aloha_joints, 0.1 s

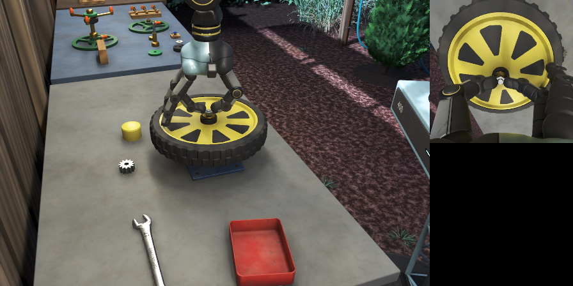R joints 4 23 2 119 -1 39 -13, 612 -24 134, 0 0 -100, 98 20 0, 10, tips 0 -19 158, 30 98 175, 0 14 160, -30 98 175. Torso joints 500. Camera 497 767 563, 10 -83 -54, -99 -12 0
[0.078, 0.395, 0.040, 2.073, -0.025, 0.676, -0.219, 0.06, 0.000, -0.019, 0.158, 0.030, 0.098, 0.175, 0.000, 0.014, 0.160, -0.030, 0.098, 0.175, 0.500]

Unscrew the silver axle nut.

[0.165, 0.401, 0.145, 2.071, -0.090, 0.683, -0.599, 0.00, 0.000, -0.014, 0.155, 0.030, 0.095, 0.176, 0.000, 0.006, 0.156, -0.030, 0.094, 0.176, 0.500]
